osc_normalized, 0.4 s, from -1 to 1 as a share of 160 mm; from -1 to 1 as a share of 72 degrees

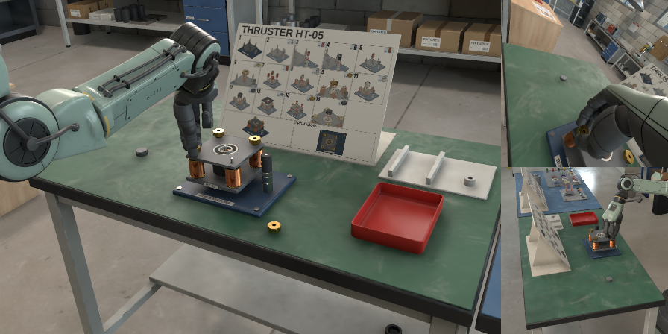R 587 184 111, 0 0 -100, 60 80 0, 15, tips 20 40 148, 31 72 149, 8 76 150, -14 49 74. Base. Camera 18 -589 565, 60 64 -47, 71 -71 -5

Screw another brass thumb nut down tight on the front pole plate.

[0.002, 0.001, 0.000, 0.002, -0.003, -0.358, 0.99, 0.000, 0.000, 0.000, 0.000, 0.000, 0.000, 0.000, 0.000, 0.000, 0.000, 0.007, -0.017, 0.000, 0.000, 0.000]
